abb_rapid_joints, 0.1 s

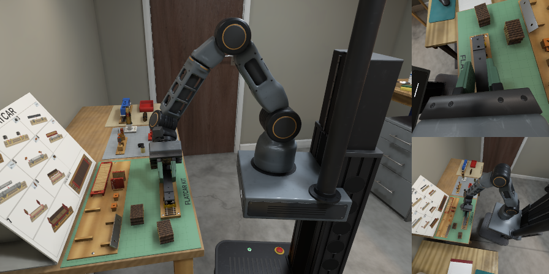R joints -5 27 121 64 65 35, 405 186 56, -19 80 -56, 97 23 0, 25. Torso joints 462. Base. Camera 274 815 477, 3 -91 -42, -100 -4 1
MoveAbsJ [-5.2,26.6,121.3,64.2,65.3,35.4], vmax, fine, tool0;
g_MoveTo 24.8;
Set_torso [462.4];
Set_base [0.0,0.0,0.0];

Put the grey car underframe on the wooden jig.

MoveAbsJ [-5.3,26.8,121.2,64.3,65.2,35.2], vmax, fine, tool0;
g_MoveTo 14.8;
Set_base [0.1,0.0,0.0];
